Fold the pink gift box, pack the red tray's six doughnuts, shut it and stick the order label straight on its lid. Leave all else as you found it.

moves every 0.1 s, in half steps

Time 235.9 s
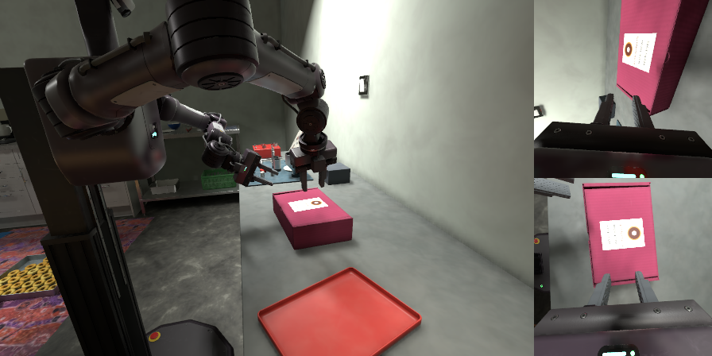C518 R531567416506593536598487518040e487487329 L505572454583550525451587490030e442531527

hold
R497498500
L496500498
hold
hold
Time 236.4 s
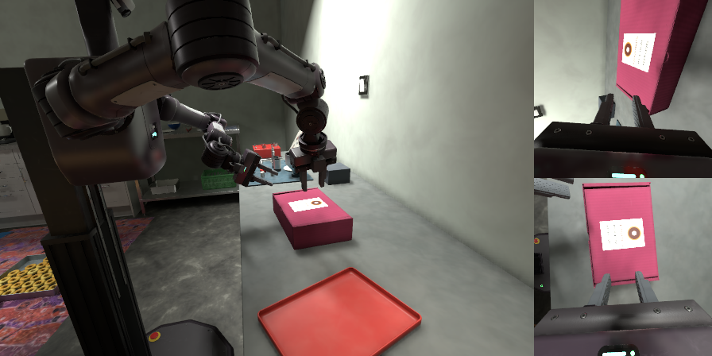C518 R531567416506593536598487518040e487487329 L505572454583550525451587490030e442531527

hold
hold
hold
hold
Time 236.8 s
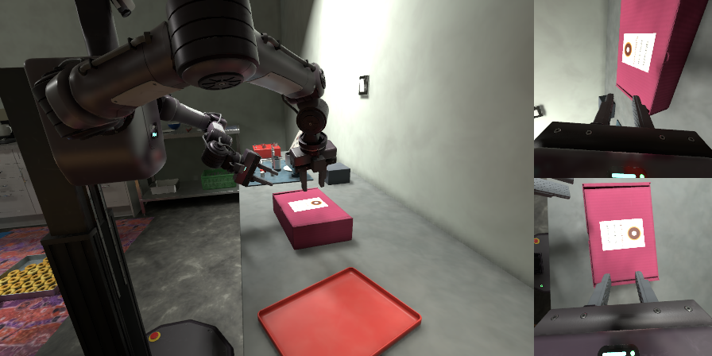C518 R531567416506593536598487518040e487487329 L505572454583550525451587490030e442531527

hold
hold
hold
hold
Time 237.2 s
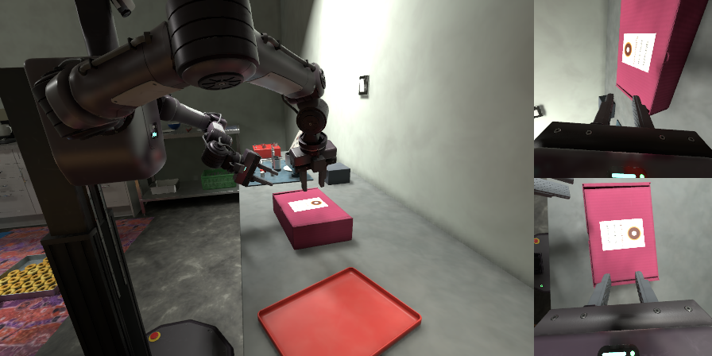C518 R531567416506593536598487518040e487487329 L505572454583550525451587490030e442531527

done
